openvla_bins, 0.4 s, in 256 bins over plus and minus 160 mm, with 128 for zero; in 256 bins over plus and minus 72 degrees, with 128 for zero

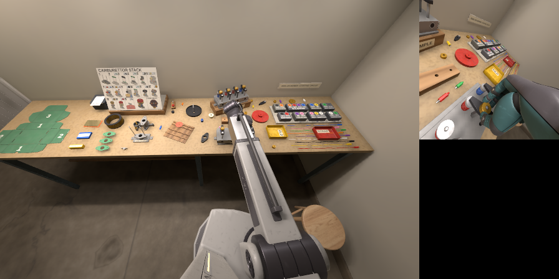R 218 -81 919, -1 57 82, 98 -17 13, 16, tips 15 30 121, 24 62 123, 5 62 122, -8 28 65, -17 31 57. Base. Camera 1678, 0 -58 -82

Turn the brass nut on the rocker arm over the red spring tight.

127 128 128 128 172 190 5 128 128 128 128 128 128 128 128 128 128 128 128 128 128 128 128 128 128
